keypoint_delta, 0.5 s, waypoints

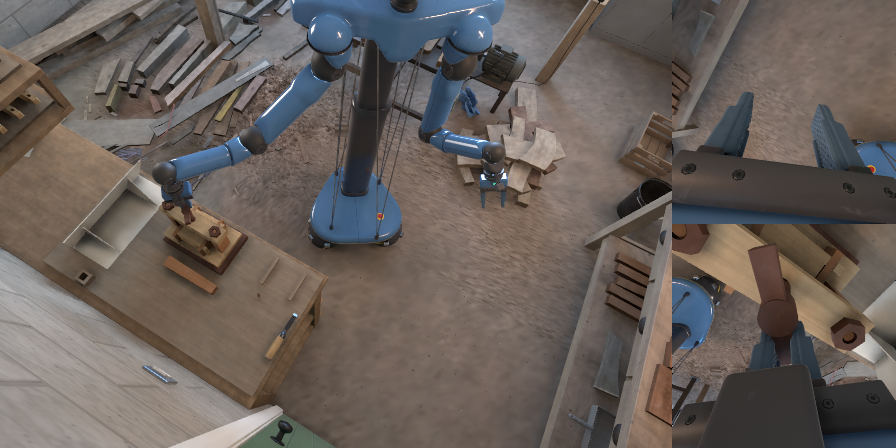R -492 1330 637, 0 100 0, -97 0 -24, 17. L 679 1325 668, 26 84 -48, -93 35 11, 60. Base. Camera 2443, 5 92 39, 100 -5 0

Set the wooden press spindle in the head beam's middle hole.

R511502500483499490515499514 L500500500 B500500500
